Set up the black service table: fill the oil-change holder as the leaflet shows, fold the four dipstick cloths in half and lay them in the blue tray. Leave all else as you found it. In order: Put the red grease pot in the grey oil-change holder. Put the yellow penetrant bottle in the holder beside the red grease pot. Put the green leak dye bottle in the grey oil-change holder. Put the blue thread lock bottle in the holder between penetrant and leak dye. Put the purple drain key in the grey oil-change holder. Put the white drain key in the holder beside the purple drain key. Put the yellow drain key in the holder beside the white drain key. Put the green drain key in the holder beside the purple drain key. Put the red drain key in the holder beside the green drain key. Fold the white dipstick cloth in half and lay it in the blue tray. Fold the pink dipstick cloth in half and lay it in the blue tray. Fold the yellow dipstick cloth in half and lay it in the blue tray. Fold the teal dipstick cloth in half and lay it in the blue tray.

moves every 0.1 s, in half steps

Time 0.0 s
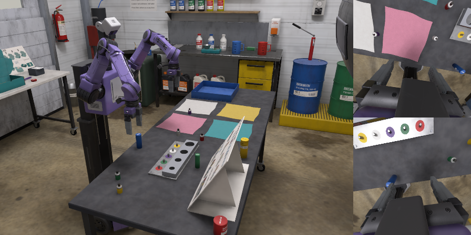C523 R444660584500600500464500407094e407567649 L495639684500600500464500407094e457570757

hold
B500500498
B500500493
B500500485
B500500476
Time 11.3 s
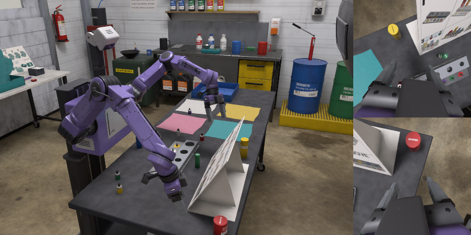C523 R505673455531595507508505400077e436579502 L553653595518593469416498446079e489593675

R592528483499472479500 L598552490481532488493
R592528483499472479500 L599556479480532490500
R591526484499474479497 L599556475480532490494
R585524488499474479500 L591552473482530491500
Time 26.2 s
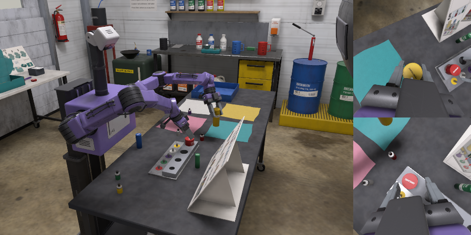C523 R514677601544587521544500410067e454596523 L556663632526584453413500451043e472627703

R470468419498510508500 L440490451500496500500
R465476407497512510500e467466429 L429490441500496500500
R463482397495512509500e464470423 L421492432500494500500
R460486394495512509500e460474421 L416492427498494499500
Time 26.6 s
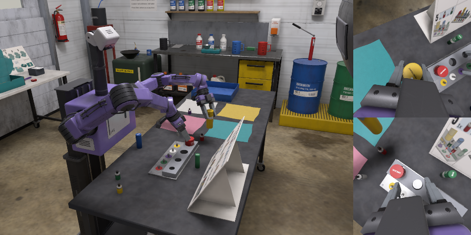C523 R509673587541589518538501408064e449590512 L545662622528584454414500449043e470630705

R461488392494514511500e457476422 L413494424498494499500
R462488390496514512497e454480424 L413494424498494499500
R462488390496514512500e449484424 L414494422500494500500
R462488390496514512500e447486425 L416496418
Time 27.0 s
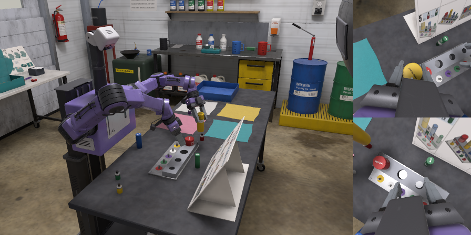C523 R503671572538592514532501405061e442586499 L533661612530584454416500446043e469630705

R463490389496514512500e446492427 L418498415500496500500
R465490389496516512496e444496430 L423500410
R469494387495518513500e445502433 L427504410
R473496387496520516497e446506438 L433506411
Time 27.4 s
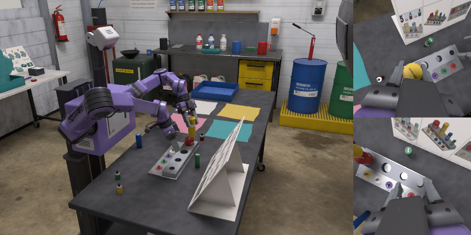C523 R497669554533594509524501403057e432585487 L520661598531584455417501444043e475623701

R478498385495520518500e451510443 L441512418
R483500385497522519500e452512448 L448520426
R484502383497522519500e454514454 L461532441
R486502384497524519496e457514457 L472544458
